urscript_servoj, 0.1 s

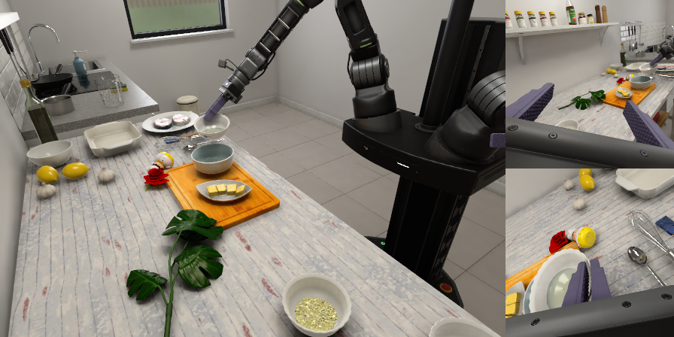R joints -30 18 -70 120 100 23 72, 561 -459 1023, 75 -11 -66, -27 -95 -14, 7. L joints -23 -37 -75 128 40 68 36, 359 346 1171, 72 -69 -7, -66 -64 -39, 110. Torso joints 595. Camera 934 505 1394, -43 -75 -50, -85 52 -5
servoj([-0.5203, 0.3189, -1.2271, 2.0861, 1.7399, 0.3988, 1.2502]) # right
rq_move(239) # right
servoj([-0.4064, -0.6512, -1.3053, 2.2254, 0.6944, 1.1943, 0.6283]) # left
rq_move(0) # left
set_torso([0.595])

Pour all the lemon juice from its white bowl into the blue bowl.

servoj([-0.5042, 0.3282, -1.2239, 2.0691, 1.7333, 0.3984, 1.2570]) # right
rq_move(255) # right
